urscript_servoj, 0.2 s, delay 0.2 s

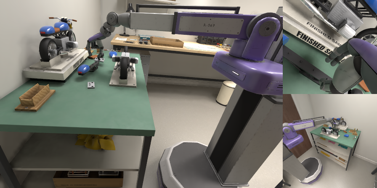R joints 21 86 198 8 -49 -14, 797 -243 957, 1 0 -100, 99 -17 1, 39, tips 15 21 122, 23 74 123, 6 75 123, -8 31 78, -18 32 71. Torso joints 703. Base. Camera 603 656 1201, -11 -87 -48, -99 7 11
servoj([0.3601, 1.5039, 0.198, 0.1478, -0.8633, -0.2467])
rq_move(149)
set_thumb([0.015, 0.021, 0.122])
set_index([0.023, 0.074, 0.123])
set_middle([0.006, 0.075, 0.123])
set_ring([-0.008, 0.031, 0.078])
set_little([-0.018, 0.032, 0.071])
set_torso([0.703])
set_base([0.000, 0.000, 0.0000])

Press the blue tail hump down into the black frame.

servoj([0.2202, 1.5227, 0.180, -0.0631, -0.8690, -0.0458])
rq_move(172)
set_thumb([0.015, 0.023, 0.122])
set_index([0.023, 0.070, 0.123])
set_middle([0.006, 0.070, 0.122])
set_ring([-0.009, 0.031, 0.078])
set_little([-0.018, 0.032, 0.070])
set_base([0.000, 0.000, -0.0002])
